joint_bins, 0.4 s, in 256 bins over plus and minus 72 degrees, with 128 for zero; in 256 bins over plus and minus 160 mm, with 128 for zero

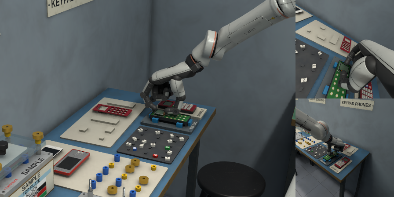R joints 18 13 115 44 27 -67, 649 -86 31, 5 11 -99, 100 5 6, 12, tips 24 43 155, 25 91 156, 9 63 91, -14 60 81, -31 59 74. Torso joints 425. Base. Camera 42 1292 705, 40 -83 -38, -89 -45 5

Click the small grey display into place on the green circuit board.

128 129 127 123 128 133 0 128 128 128 128 128 128 128 128 128 128 128 128 128 128 128 128 128 128 128
